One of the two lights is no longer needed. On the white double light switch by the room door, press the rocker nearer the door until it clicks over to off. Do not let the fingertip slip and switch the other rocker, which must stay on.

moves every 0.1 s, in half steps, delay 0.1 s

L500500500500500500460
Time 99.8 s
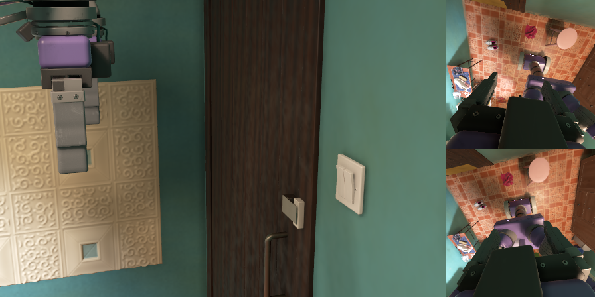C515 R458542398500600500527500404094e419509340 L444547479500600500527500404094e375511459

L517506498502500496460
L541514495503500489460
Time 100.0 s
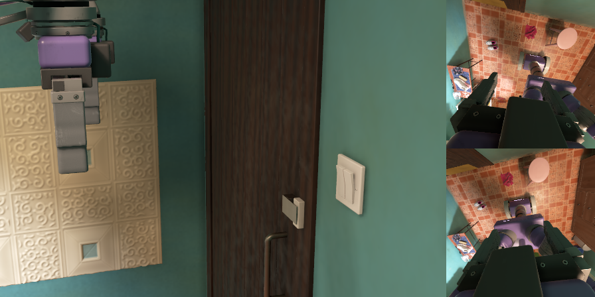C515 R458542398500600500527500404094e419509340 L444547479501600500527500404094e375511459

L567522491504500483500
L587528489507500478460
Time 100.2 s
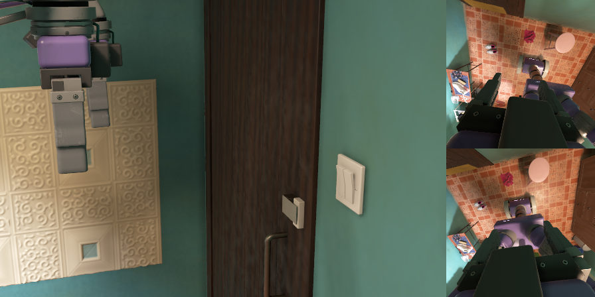C515 R458542398500600500527500404094e419509340 L450549479505600502527500404073e376511460

L597530491508500474460
L602528491507500472460
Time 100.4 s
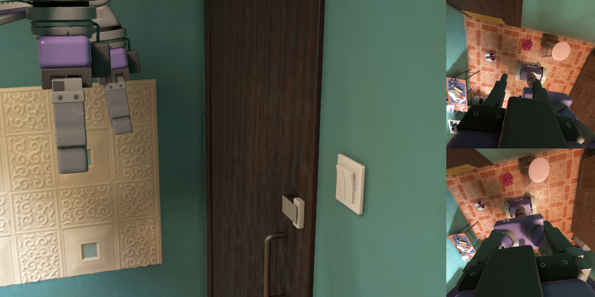C515 R458542398500600500527500404094e419509340 L460552477514599505527501404054e379511461

L604528493507500472460
L606526495507500472463
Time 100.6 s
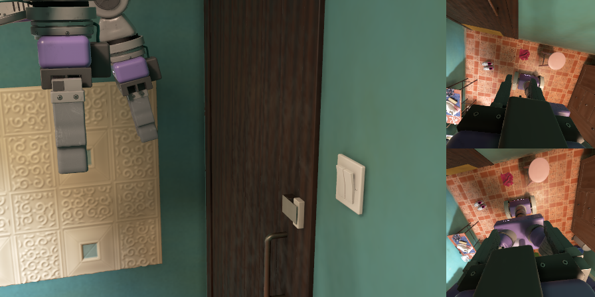C515 R458542398500600500527500404094e419509340 L471556476524597507527500404030e383512462

L606524495507500472500
L606522498509500471500
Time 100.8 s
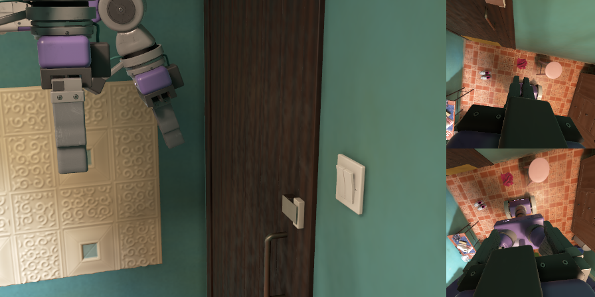C515 R458542398500600500527500404094e419509340 L483559476534594510527500404001e388513463

L606520501509500471500
L606518501507500472500
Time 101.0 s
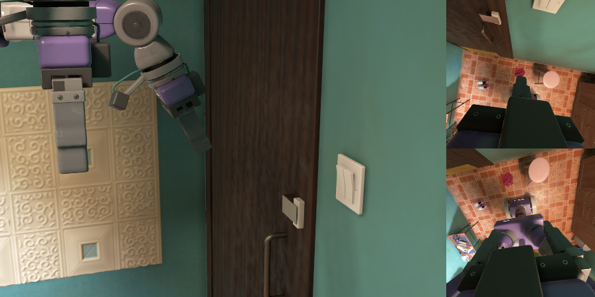C515 R458542398500600500527500404094e419509340 L495561476543589513527500404000e393514464

L606518504507500472500
L606516507509500471500
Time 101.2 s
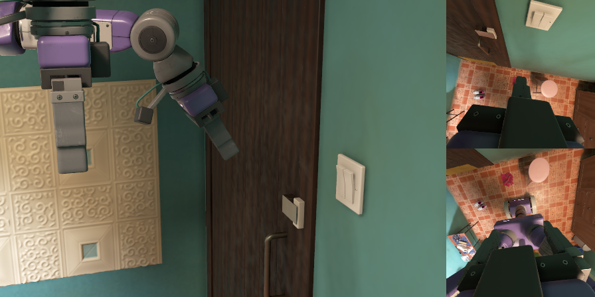C515 R458542398500600500527500404094e419509340 L506563476552584515527500404000e399516465

L599512508507500472500
L589508509507500475500
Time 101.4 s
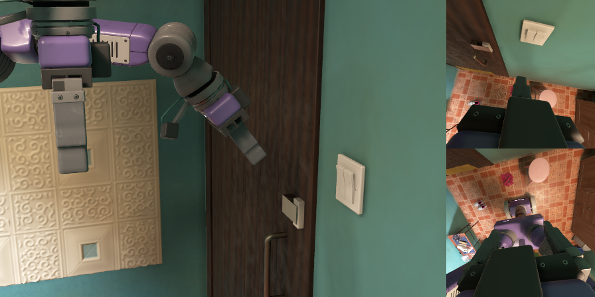C515 R458542398500600500527500404094e419509340 L518565477560578517527500404000e406518466

L569506508507500481500
L549504507504500486500
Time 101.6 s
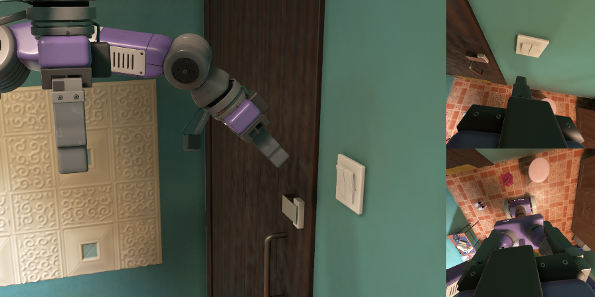C515 R458542398500600500527500404094e419509340 L527566478566572519527500404000e412520466

L529500506502498490500
L514500504
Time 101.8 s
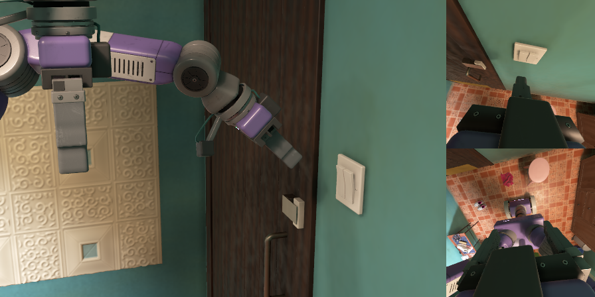C515 R458542398500600500527500404094e419509340 L531566478569569519527500404000e415522466

hold
L501500501
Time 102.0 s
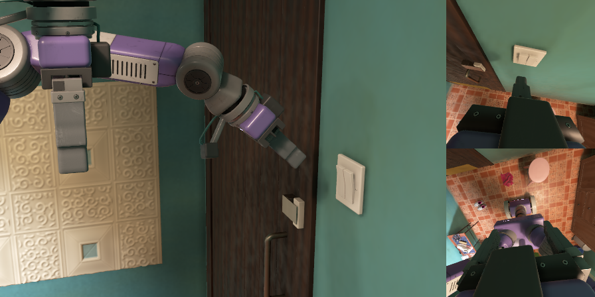C515 R458542398500600500527500404094e419509340 L532566478570568520528500404000e416523466

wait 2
L503504500
L519518507
